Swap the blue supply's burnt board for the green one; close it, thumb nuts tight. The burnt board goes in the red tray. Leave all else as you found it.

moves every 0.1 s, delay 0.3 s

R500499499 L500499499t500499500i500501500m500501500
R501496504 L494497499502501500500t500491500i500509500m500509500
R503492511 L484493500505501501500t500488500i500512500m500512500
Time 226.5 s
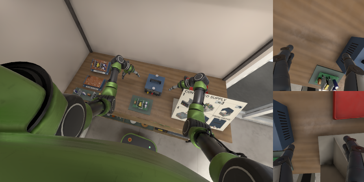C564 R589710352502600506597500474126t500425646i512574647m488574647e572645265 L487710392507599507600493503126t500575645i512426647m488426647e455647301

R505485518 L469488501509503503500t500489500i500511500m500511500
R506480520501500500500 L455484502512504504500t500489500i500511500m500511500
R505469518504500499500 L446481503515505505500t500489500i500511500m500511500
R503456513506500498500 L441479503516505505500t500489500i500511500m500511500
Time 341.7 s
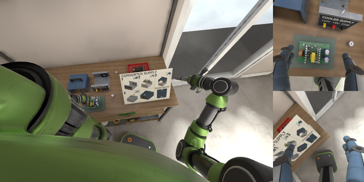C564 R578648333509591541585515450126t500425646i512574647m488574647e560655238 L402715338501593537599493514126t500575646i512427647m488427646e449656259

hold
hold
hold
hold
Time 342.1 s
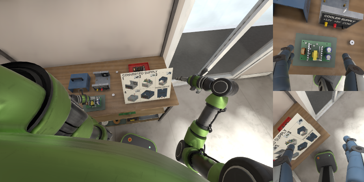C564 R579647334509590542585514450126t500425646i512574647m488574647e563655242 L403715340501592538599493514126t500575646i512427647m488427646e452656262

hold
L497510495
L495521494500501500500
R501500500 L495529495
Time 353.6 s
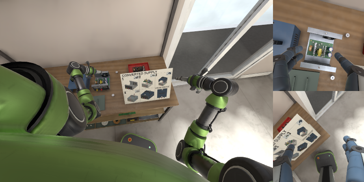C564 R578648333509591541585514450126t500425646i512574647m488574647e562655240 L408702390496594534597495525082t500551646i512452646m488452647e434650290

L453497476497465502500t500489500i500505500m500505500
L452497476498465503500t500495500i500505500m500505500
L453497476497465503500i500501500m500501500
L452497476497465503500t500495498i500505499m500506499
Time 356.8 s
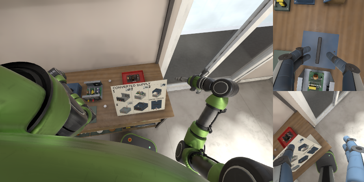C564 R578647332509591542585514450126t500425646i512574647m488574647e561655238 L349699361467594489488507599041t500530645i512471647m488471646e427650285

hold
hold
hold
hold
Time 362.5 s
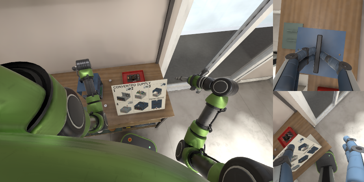C564 R578648333509591542585514450126t500425646i512574647m488574647e562655240 L400686369467594488488508599008t500511644i512486646m488486646e446655278

hold
L500503498
L501508497499499501500
L501512497
L501512498
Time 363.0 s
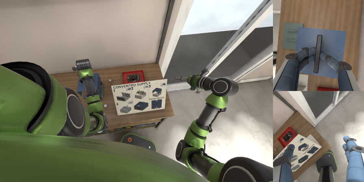C564 R578648333509591542585514450126t500425646i512574647m488574647e562655240 L400686369467594488488508599008t500511644i512486646m488486646e446655278

L500512499t500481491i500516493m500518492
L500510499
L500507499
hold
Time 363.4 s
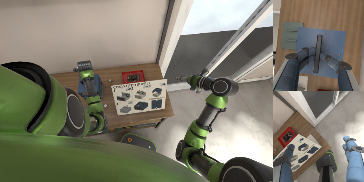C564 R578648333509591542585514450126t500425646i512574647m488574647e562655240 L400690369466593487487509599008t500511644i512486646m488486646e446655277

L501500498
hold
hold
hold
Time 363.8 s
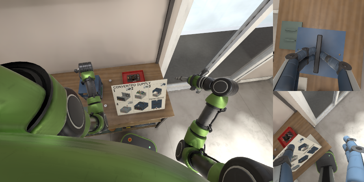C564 R578648333509591542585514450126t500425646i512574647m488574647e562655240 L400693369466593487487509599008t500511644i512486646m488486646e446655277

L501507499499501500500
L501517499
L501527499
L501531498
L501528498
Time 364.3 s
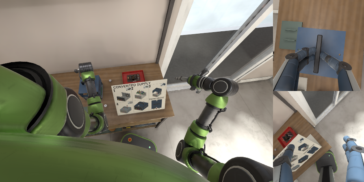C564 R578648333509591542585514450126t500425646i512574647m488574647e562655240 L400693369466593487487509599008t500511644i512486646m488486646e446655277

L501522498
L500515499
L500510499
L500506499
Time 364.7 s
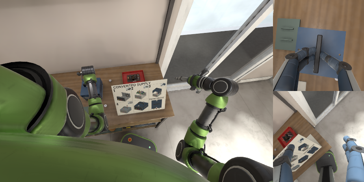C564 R578648333509591542585514450126t500425646i512574647m488574647e562655240 L401704369466593486487510599008t500511644i512486646m488486646e446655276

hold
hold
hold
hold
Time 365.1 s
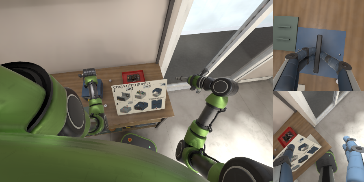C564 R578648333509591542585514450126t500425646i512574647m488574647e562655240 L400708369466593486487510599008t500511644i512486646m488486646e446655276

L500501499
L500503499501500499500
L500505498
L501505498
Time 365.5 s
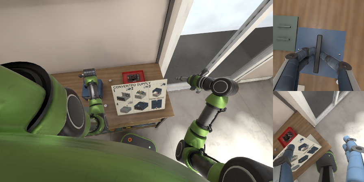C564 R578648333509591542585514450126t500425646i512574647m488574647e562655240 L400708369466593486487510599008t500511644i512486646m488486646e446655276

L501503498
hold
Lt500482492
hold
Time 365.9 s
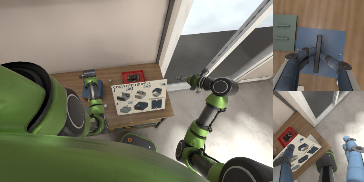C564 R578648333509591542585514450126t500425646i512574647m488574647e562655240 L400710368467594487488509599008t500511644i512486646m488486646e446655275

hold
Lt500491496i500509497m500509496
Lt500500499i500501500m500501500
L500498499t500502500i500499500m500499500
L500497499t500502500i500497500m500497500
L500497499t500503500i500496500m500496500
L500495499t500509501i500492500m500492500
L500492499t500518501i500484500m500485500
L501487499t500521501i500483500m500482500
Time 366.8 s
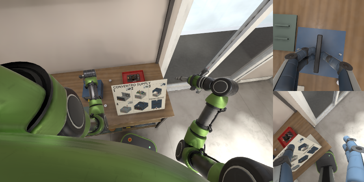C564 R578648333509591542585514450126t500425646i512574647m488574647e562655240 L400710369467594487488509599013t500514644i512484646m488484647e446655276

L502476500501501500500
L505467503503502500500i500493500
L516473513509508499500
L529486524516514498500
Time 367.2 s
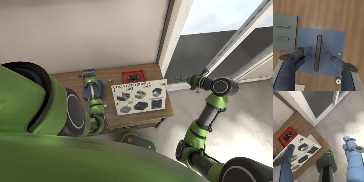C564 R578648333509591542585514450126t500425646i512574647m488574647e562655240 L400708369467594487488509599041t500529645i512471647m488471647e446655276

L540500534519519496500i500499500
L545507539518520494500
L546510542510521490500
L545511544500521487500
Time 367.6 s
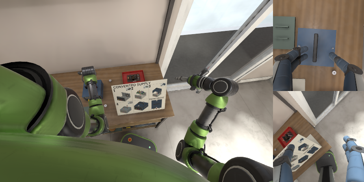C564 R578648333509591542585514450126t500425646i512574647m488574647e562655240 L406700374468595501498498600056t500537645i512464647m488464647e448656272

L542512544490521484500
L539514541483519484500
L532525533482516486500
L526536525485513489500
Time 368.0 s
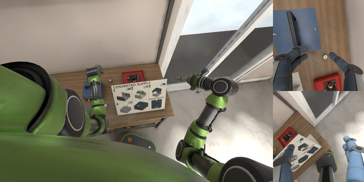C564 R578648333509590542585515450126t500425646i512574647m488574647e562655241 L421703389480597515520488597056t500537645i512464647m488464647e446654281

L516544514491508492500
L508544506496504496500
L503536500
L501526498
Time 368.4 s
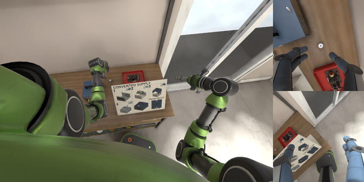C564 R578648333509591541585514450126t500425646i512574647m488574647e562655240 L432711398495600500535502594056t500537645i512464647m488464647e444649296

L500515498
L500508499
hold
hold
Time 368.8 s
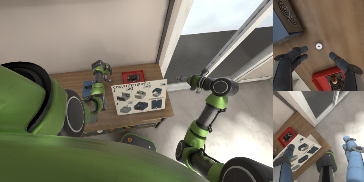C564 R578648333509591542585514450126t500425646i512574647m488574647e562655240 L434724400498600496538504592056t500537645i512464647m488464647e443646303

hold
hold
L500505499t500492500i500508500m500508500
L500511500t500488500i500512500m500512500
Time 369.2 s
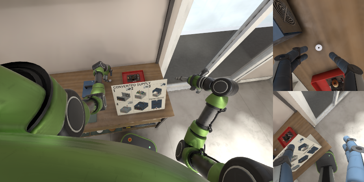C564 R578648333509591542585514450126t500425646i512574647m488574647e562655240 L434726400498600496538504592056t500537645i512464647m488464647e443646303

L500518501t500488500i500512500m500512500
L501522501t500488500i500512500m500512500
L501522501t500488500i500512500m500512500
L501519500t500498499i500502499m500502499
L500514499t500493498i500506499m500505499
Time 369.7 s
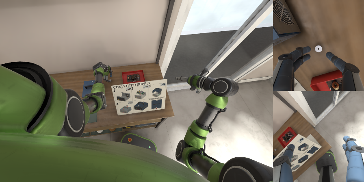C564 R578648333509591542585514450126t500425646i512574647m488574647e562655240 L434729400498600496538504592037t500527646i512473647m488473647e443645305

L500510498t500499500i500501500m500501500
L500506498t500494499i500505499m500505499
L500503498t500491497i500507498m500507498
L500501499t500488495i500509497m500509497
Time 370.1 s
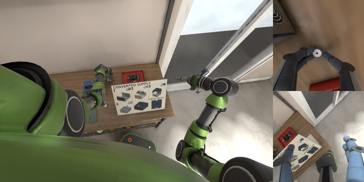C564 R578648333509591542585514450126t500425646i512574647m488574647e562655240 L434737400498600496538504592019t500518644i512482646m488481646e442642309

hold
Lm500509497
hold
hold
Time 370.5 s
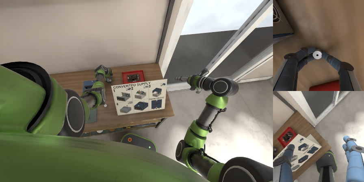C564 R578648333509591542585514450126t500425646i512574647m488574647e562655240 L434738401498600496538504592014t500515644i512484646m488483646e442642310

L500495499t500491497
L500489499
L500476499
L500463498
L498453497500499500500
L493447495500497500500
